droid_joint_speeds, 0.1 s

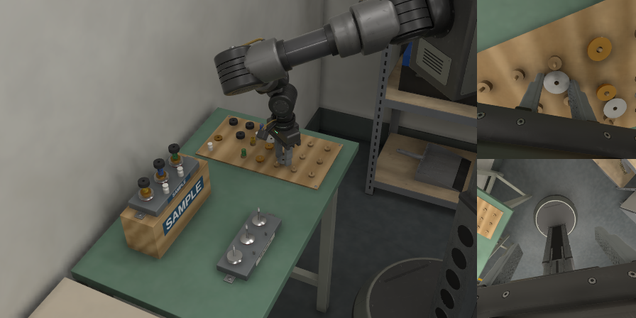R joints 132 15 -83 134 -70 40 -141, 305 -81 478, 0 0 -100, 0 -100 0, 110. L joints 49 68 -93 111 -55 -27 43, 316 432 14, 0 0 -100, 99 14 0, 37. Torso joints 896. Base. Camera -889 999 1125, 72 -26 -64, -37 -93 -5

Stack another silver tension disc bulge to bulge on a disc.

[0.00, 0.00, 0.00, 0.00, 0.00, 0.00, 0.00, 0.00, 0.08, 0.06, 0.03, 0.13, -0.14, 0.02, 0.11, 0.72, 0.001, 0.000, 0.000, 0.00]
